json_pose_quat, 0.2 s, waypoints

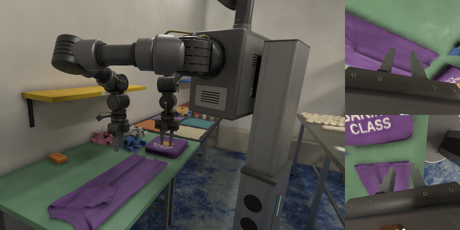R 338 63 105, 0 0 -100, -89 -45 0, 34. L 440 267 104, 0 0 -100, 49 -87 0, 34. Base. Camera -298 740 467, 65 -72 -23, -73 -68 6
{"right": {"position": [0.338, 0.063, 0.105], "rotation": [0.001, 0.852, -0.523, -0.001], "gripper": 0.034}, "left": {"position": [0.440, 0.267, 0.104], "rotation": [0.001, -0.967, -0.255, 0.001], "gripper": 0.034}, "base": [0.000, 0.000, 0.000]}

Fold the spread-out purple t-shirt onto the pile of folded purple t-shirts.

{"right": {"position": [0.335, 0.065, 0.102], "rotation": [0.001, 0.893, -0.451, -0.001]}, "left": {"position": [0.443, 0.258, 0.102], "rotation": [-0.002, -0.969, -0.248, 0.000]}, "base": [0.000, 0.000, -0.001]}
